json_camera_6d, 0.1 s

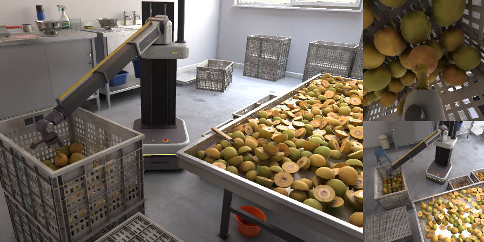R -651 184 1556, 11 80 59, -56 -44 70, 0. Camera 1276, 3 -92 -39
{"arm": {"position": [-0.651, 0.184, 1.556], "rotation": [-0.822, 0.411, -0.395, -0.558, -0.444, 0.700], "gripper": 0.000}}

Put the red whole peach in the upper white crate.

{"arm": {"position": [-0.650, 0.185, 1.558], "rotation": [-0.822, 0.411, -0.395, -0.558, -0.444, 0.701], "gripper": 0.000}}
